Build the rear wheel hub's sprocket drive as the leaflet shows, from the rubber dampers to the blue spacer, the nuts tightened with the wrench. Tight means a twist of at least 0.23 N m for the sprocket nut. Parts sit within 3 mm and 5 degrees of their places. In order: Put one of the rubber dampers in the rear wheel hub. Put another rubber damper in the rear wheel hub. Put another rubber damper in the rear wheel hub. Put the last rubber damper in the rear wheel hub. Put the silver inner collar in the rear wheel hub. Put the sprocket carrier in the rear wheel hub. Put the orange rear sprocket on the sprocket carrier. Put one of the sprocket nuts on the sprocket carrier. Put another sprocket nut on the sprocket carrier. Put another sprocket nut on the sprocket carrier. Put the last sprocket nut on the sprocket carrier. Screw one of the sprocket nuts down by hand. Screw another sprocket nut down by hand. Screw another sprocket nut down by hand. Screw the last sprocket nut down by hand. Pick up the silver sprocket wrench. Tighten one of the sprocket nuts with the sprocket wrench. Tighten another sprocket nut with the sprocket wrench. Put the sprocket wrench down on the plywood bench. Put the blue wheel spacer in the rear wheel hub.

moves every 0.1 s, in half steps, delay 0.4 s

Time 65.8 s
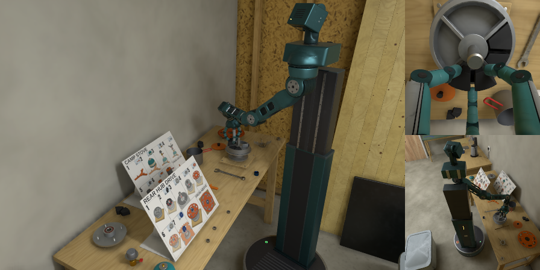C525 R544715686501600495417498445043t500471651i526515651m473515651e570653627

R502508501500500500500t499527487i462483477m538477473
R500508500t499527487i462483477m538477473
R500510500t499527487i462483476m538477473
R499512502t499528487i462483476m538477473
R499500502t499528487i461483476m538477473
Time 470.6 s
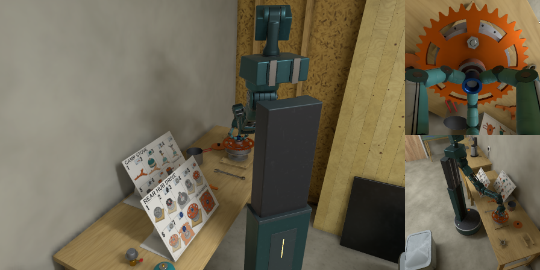C525 R553712680500600500476500403025t500478635i518510635m483510636e552652597

Ri490492493m509494494
R500500500i490492493m509494494 B500500500
Ri490492493m509494494
Ri490492493m509494494
Ri490492493m509494494
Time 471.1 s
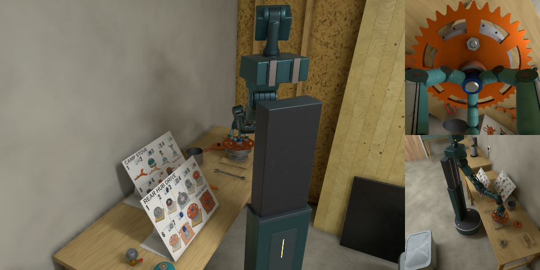C525 R553714680500600500476500403025t500478635i518510635m483510636e552651597

Ri490492493m509494494
Ri490492493m509494494
Ri491493494m508494495
Rt500503499i496497498m504497498
Rt500499500i500500501m500500501
Ri501500500m499500500
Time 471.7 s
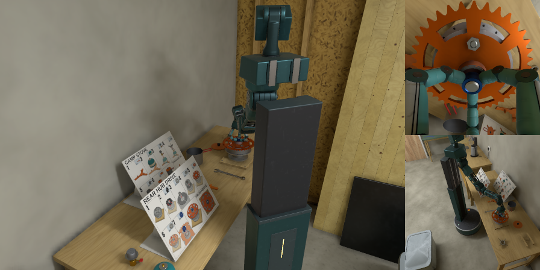C525 R553714680500600500476500403025t500478635i518510636m483510636e552651597

Rt500498500i501501500m499501500
Rt500498499i502501499m498501499
Rt500496500i503502500m497502500
Rt500491502i509505501m490506501
Rt500491504i509505503m490506503
Ri507504503
Rm495503502
Rm498501501
hold
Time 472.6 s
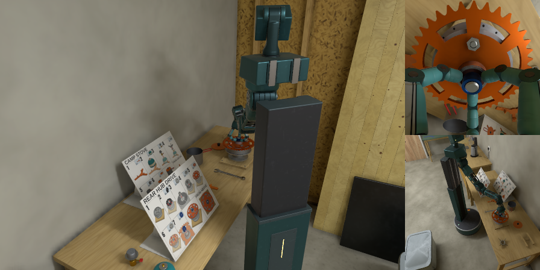C525 R553714680500600500476500403040t500470636i524514636m476514637e552651597

hold
R500498500
hold
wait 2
R502498502
hold
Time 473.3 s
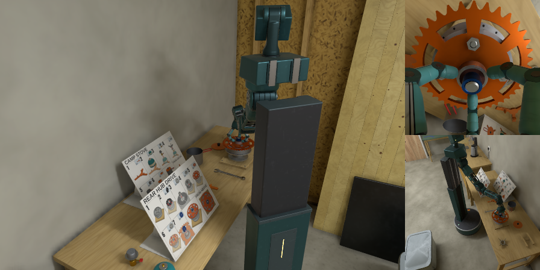C525 R553714680500600500476500403052t500466639i529517639m470517639e552651597

hold
hold
R500492500
R500484500
R500478500
R500474498t500498502i502501503m498501503
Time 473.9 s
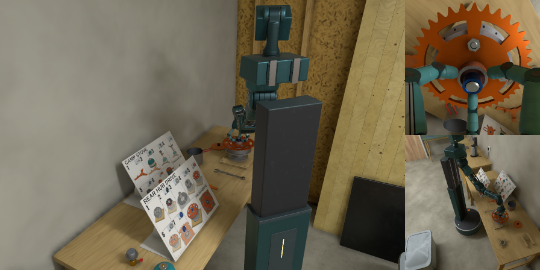C525 R553714681500600500476500403052t500466639i529517639m470517639e553651598

R499462494506500499500t500493509i507504511m493504511
R500456488512502500500t500493511i508504512m493504512
R501470476522502501500t500495508m495503508
R502486466530502500500
R503500457532502500500
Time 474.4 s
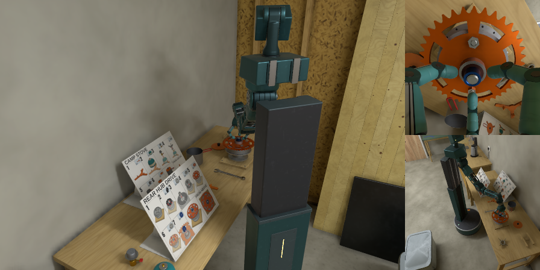C525 R553707680500600502476502403058t500463642i532519643m467519643e553653596

R502508455533502502500
R502512451534504502500t500498501
R503512443534504502500
R503506429534504502500
R503498417533504502500
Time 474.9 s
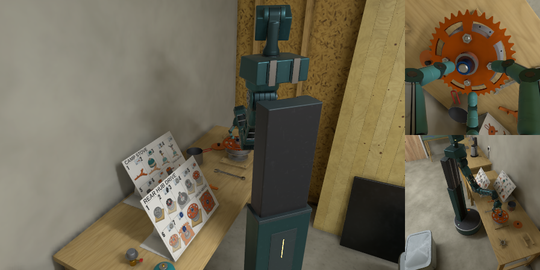C525 R554703672499596529474528408070t500458651i538522651m462522651e553669575

R500492407523504503500
R498490405511506505500
R499492413499508506500
R499498428491508505500
R499502446492506503500
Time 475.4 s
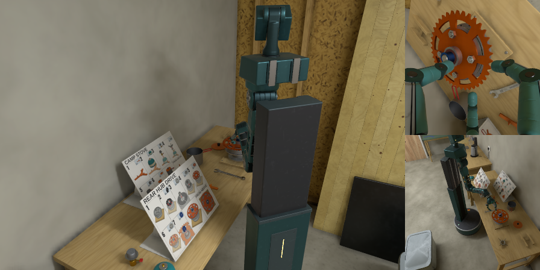C525 R554703652499583555469553421071t500456651i538522652m462522651e555680542

R499502462500504502500
R499500480
hold
R500500500
hold
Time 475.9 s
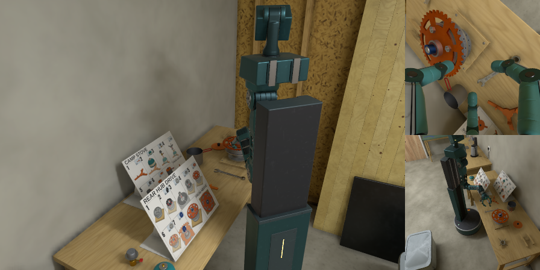C525 R554702634499584554463550422071t500456651i538522652m462522651e557680526

hold
hold
R500500500
hold
hold
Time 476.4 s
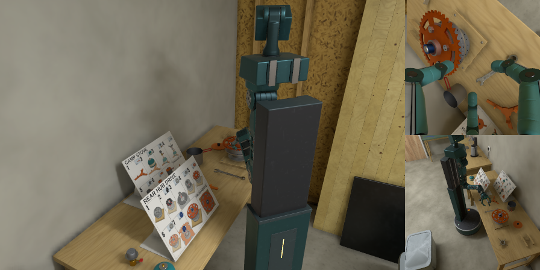C525 R554702633499584554462550422071t500456651i538522652m462522651e557680525

hold
hold
hold
hold
hold
hold
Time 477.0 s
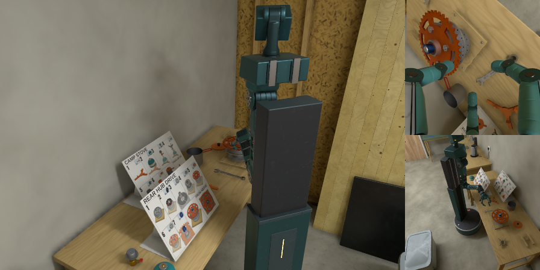C525 R554702633499584554462550422071t500456651i538522652m462522651e557680525

hold
hold
hold
hold
hold
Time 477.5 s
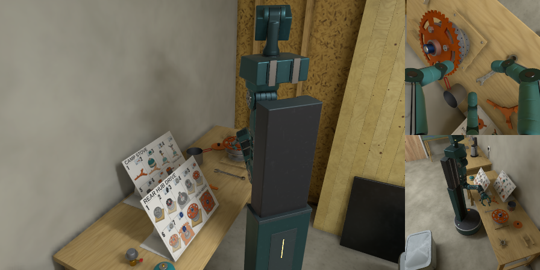C525 R554702633499584554462550422071t500456651i538522652m462522651e557680525

done
